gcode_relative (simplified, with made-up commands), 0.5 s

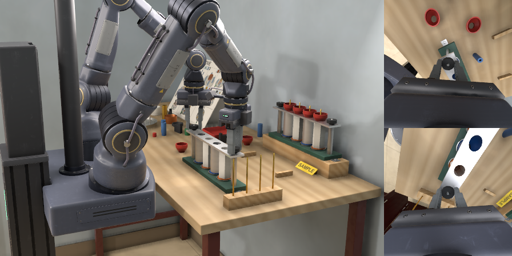R 403 -155 129, 0 0 -100, 83 55 0, 31. L 398 124 131, 0 0 -100, 87 -50 0, 30. Base. Camera -245 -1334 549, 39 89 -26, 92 -40 0

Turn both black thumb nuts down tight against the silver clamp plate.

T1 G91 G1 X0.0 Y0.6 Z-0.3 A-0.2 B0.2 C-59.2 S0.0
T2 G91 G1 X0.0 Y-0.5 Z-0.2 A-0.2 B0.1 C-57.9 S0.0
